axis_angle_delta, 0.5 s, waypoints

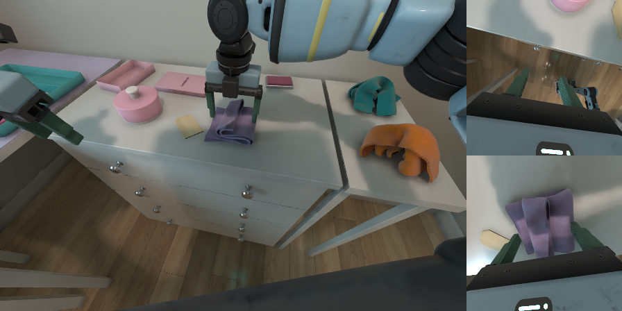R 589 -60 861, 0 1 -100, -32 -95 -1, 100. L 505 285 918, 17 -5 -99, -34 -94 -1, 60. Base. Head -8 52. Camera 234 -10 1147, 61 -9 -79, -14 -99 0

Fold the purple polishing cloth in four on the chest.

right position: 1.0 3.2 -0.5; rotation: 0.59 -0.80 -0.14 0.7
left position: 0.0 0.0 0.0
base: 0.0 0.0 0.0
